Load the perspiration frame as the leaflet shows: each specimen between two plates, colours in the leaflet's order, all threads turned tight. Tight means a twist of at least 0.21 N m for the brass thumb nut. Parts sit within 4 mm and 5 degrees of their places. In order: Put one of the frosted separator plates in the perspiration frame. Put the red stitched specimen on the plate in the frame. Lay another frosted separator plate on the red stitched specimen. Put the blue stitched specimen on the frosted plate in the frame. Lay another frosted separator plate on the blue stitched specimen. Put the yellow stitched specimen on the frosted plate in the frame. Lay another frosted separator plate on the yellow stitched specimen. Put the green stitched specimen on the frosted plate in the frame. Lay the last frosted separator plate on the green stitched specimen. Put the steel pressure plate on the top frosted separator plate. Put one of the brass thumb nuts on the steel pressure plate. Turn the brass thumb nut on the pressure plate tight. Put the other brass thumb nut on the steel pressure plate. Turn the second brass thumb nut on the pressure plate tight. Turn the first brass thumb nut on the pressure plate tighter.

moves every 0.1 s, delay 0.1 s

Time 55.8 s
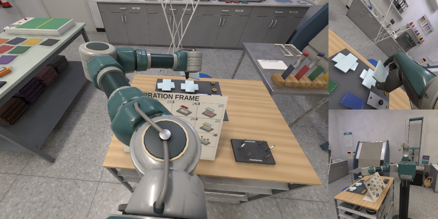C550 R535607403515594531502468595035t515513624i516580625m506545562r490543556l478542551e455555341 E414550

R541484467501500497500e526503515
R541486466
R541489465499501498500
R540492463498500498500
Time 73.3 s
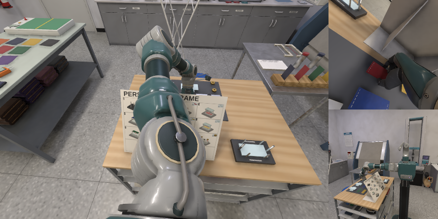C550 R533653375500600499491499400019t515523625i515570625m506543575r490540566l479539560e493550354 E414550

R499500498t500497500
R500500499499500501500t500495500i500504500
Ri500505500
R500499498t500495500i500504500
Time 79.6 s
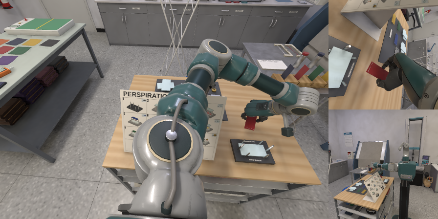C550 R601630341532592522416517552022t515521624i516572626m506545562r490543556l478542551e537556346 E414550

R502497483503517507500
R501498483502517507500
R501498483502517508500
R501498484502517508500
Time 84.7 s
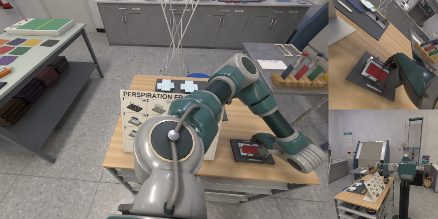C550 R601649315498600503509497600027t516518624i515575626m506545562r490543556l478542551e553562335 E414550

Rt499498500m500498507r500498506l501498506
Rm500499507r500499504l500500504
Rm500500505l500500502
Rm500501504r500500502l500500502
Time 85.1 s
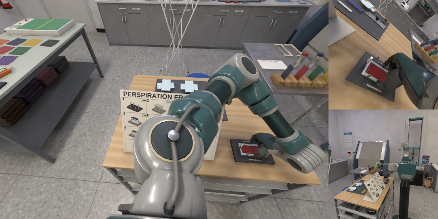C550 R601649315498600503509497600030t515516624i515578626m506543571r490541561l478540556e553562335 E414550

hold
Rr500500502
Rm500500501r500500502l500500502
R499494499
R499484499r500500502
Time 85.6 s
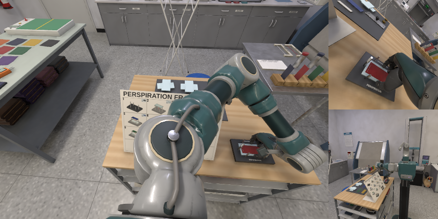C550 R601649315498600503509497600031t515516624i515578626m506544574r490541564l478540558e553562335 E414550

R499472499t500495501i500505500l501500501
R498463499t500490501i500510500l501499501
R499462505501498499500t500491500
R499468518503495496500
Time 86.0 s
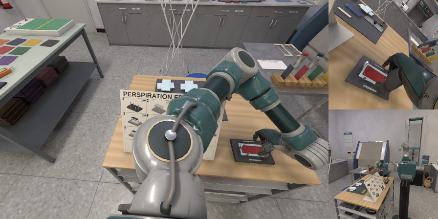C550 R601639315498600503509497600037t515511625i515583626m506544574r490541566l479540559e551558338 E414550

R500477530505491492500
R499485537505488490500t500499500
R499491540506487490500
R499494542506487489500
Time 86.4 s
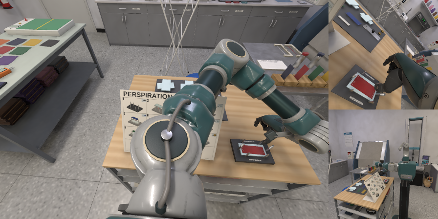C550 R602629326507599509497491600045t515506624i515588626m506544574r490541566l479539560e544554343 E414550

R498495543506486489500
R497496544505486489500
R496497544505486490500
R494498545504485491500
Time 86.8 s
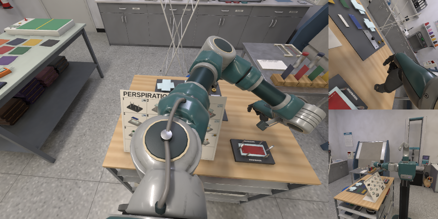C550 R602626345520596519476486596046t515505624i515588626m506544574r490541566l479539560e536554346 E414550

R492498547504485491500
R490499548504484492500
R487500548503484493500
R485501548502483494500
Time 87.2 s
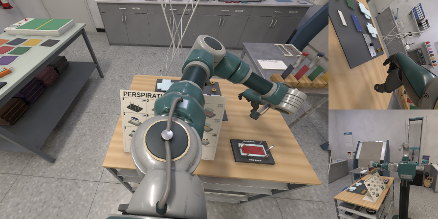C550 R600626368526592531451485586046t515505624i515588626m506544574r490541566l479539560e529554349 E414550

R481502547502483495500
R478503545501483496500
R474504543500482496500
R470504542499482497500
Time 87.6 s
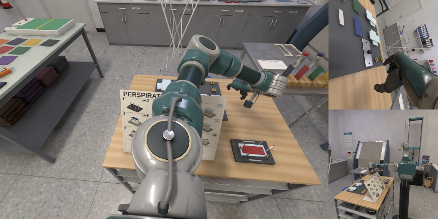C550 R592627388523589538430488571046t515505624i515588626m506544574r490541566l479539560e526555350 E414550

R467505539499482498500
R464506535497483498500
R461507532496483498500
R457506530495483499500
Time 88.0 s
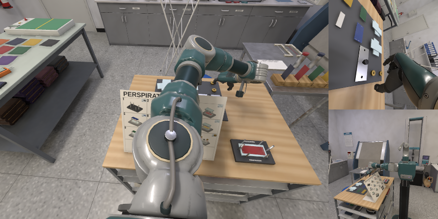C550 R578630405516590540414493551046t515505624i515588626m506544574r490541566l479539560e522555351 E414550

R455507526494483499500
R454507523493483499500
R453508521493484500500
R455508519493485500500
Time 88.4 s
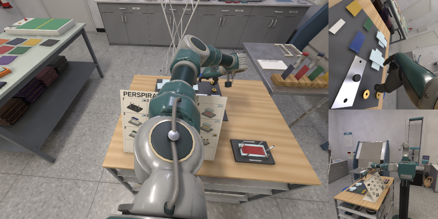C550 R559633416508593535404497528046t515505624i515588626m506544574r490541566l479539560e520556352 E414550

R460507515494487500500
R468506510496490500500
R478504505497494500500
R487502501498496500500
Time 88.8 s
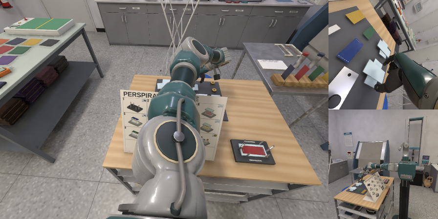C550 R544637422502596529401499511046t515505624i515588626m506544574r490541566l479539560e520558352 E414550

R494501499
hold
hold
hold
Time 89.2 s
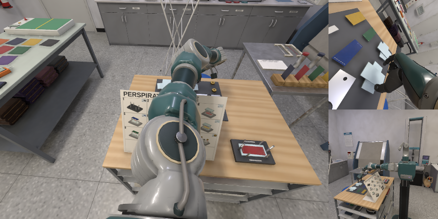C550 R542638423502596527400499509046t515505624i515588626m506544574r490541566l479539560e521559351 E414550

hold
R498498497
R498498496
hold
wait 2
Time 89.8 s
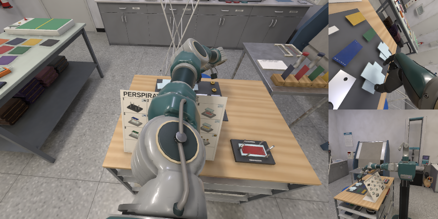C550 R542638422502596527400499509046t515505624i515588626m506544574r490541566l479539560e520558352 E414550

R497505492
R496513486
R496519482
R497520483
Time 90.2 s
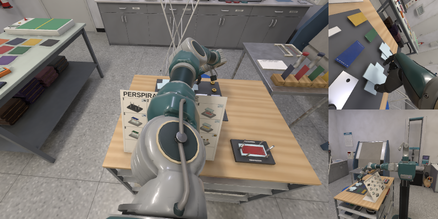C550 R541641419502596527400499509046t515505624i515588626m506544574r490541566l479539560e518558352 E414550

R497518489
R498516496
R499512500
R500508500
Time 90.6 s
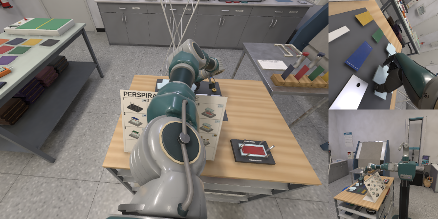C550 R541649416502596527400499509046t515505624i515588626m506544574r490541566l479539560e519560352 E414550

R499503499
hold
hold
Rt500502500i500498500
Rt500504500i500496500
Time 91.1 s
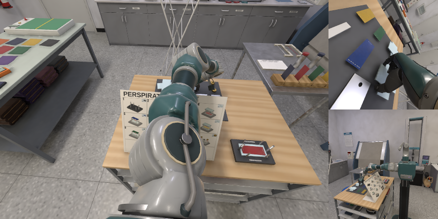C550 R541651417502596527400499509045t515505624i515588626m506544574r490541566l479539560e521561351 E414550

Rt500504500
Rt500504500i500496500
Rt500504500i500497500
Rt500502500i500497500
Rt500510499i500489499m500500498r500500498l500501498
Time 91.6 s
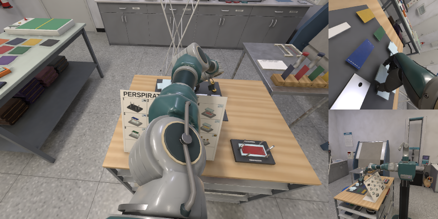C550 R541651417502596527400499509038t515510624i515583626m506544574r490541566l479539560e521561351 E414550

Rt501519498i501481498m500500497r500500497l500500497
Rt501522497i501479497m500500497l501500497
R498498495t501515498i501485498m500500497r500500497l501500497
R498498492t501513499i501487499m500500497r500500497
R498498489t501509499i501491499m500500497l500500498
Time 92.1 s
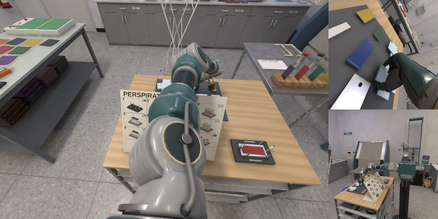C550 R541651416502596527400499509034t515513624i515580625m506544571r491541562l479539556e521561351 E414550

R498499487t500507500i501493500m500500497r499500497l500500498
R498498487t500505500i501495500m500500497
R498499489t500503500i501496500r500501499l500501499
Rt500501500i500498500m500500501r500500501l500500501
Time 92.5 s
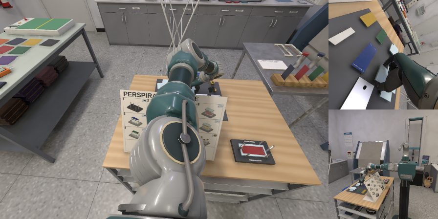C550 R541651412502596527400499509036t515512625i515581626m506544567r490540559l479539554e516558353 E414550

Rt501500500i499500500m500500502
Rt500499500i499501500r500500501
Rt500499500i500502500
R499499498t500498500i500502500
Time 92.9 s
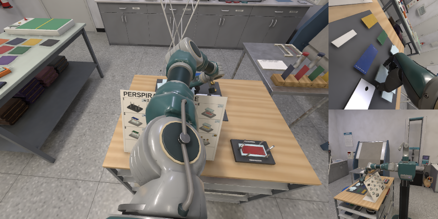C550 R540651411502596527400499509038t515510625i514582626m506544568r490540560l479539555e516558353 E414550

Rt500497500i500503500
Rt500497500
R499499499m500500501r500500501l501500501
R500499504m500500503r500500502l500500502
R500499509t500501500m500500504r500499503
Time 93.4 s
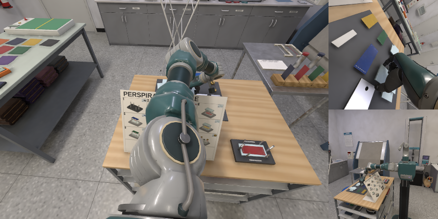C550 R541651412502596527400499509042t515507625i514585626m506544569r490541561l479539556e517559352 E414550

R500499512t500501500r500500502l500500502
R500499511m500500503r500500502
R500499506r500500502l500500502
R499499501
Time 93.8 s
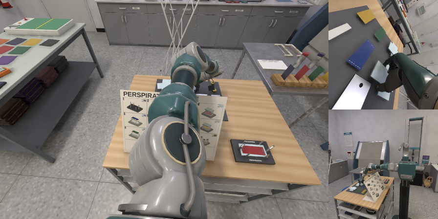C550 R541651417502596527400499509041t515508625i514585626m506544573r490540564l479539558e521561351 E414550

Rm500500501r500500502
Rt500502500i501499500l501500501
Rt500507500i501494500
Rt499500500i501501500
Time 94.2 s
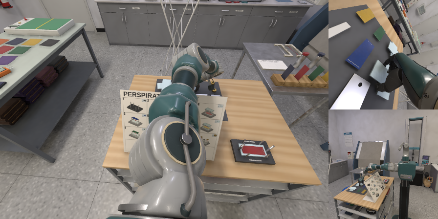C550 R541651417502596527400499509039t515510625i515584626m506544574r490540566l479539559e522562351 E414550

R499498498t500507500i500494500m500500499r500500499
Rt501515498i501485498m500500497r500500497l500500498
Rt502525496i502475496
Rm500500497r500500497l500500497
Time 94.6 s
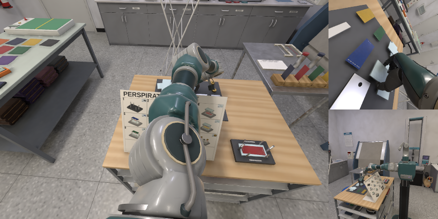C550 R541651417502596527400499509034t515513625i515581626m506544572r491540564l479539558e521562351 E414550

Rt501526495i502475495m500500497r500500497
Rm500500497l501501498
Rm500500497r499500497l501501498
Rm500500497r499500497l500501498
R498497498
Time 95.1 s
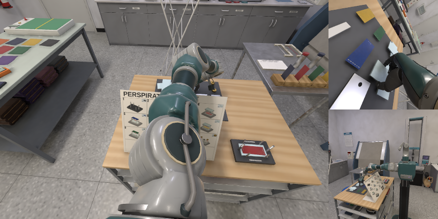C550 R541651417502596527400499509034t515514624i515581625m506544567r490540560l479540554e521562351 E414550

R498491498m500500497r500501497l500500498
R499484498
R503476496501501500500m500500497l500501498
R510471494501503500500
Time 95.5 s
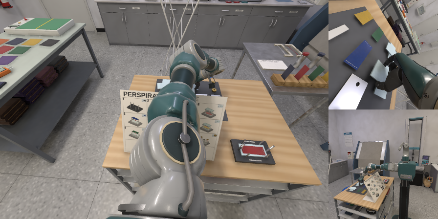C550 R542645417502596528400499510034t515514624i515581625m506544564r490541557l478541552e518558352 E414550

R525475489503508501500m500501498r500501499l500501499
R539483485505512501500
R547488481506515501500
R548489479506515501500r499502499
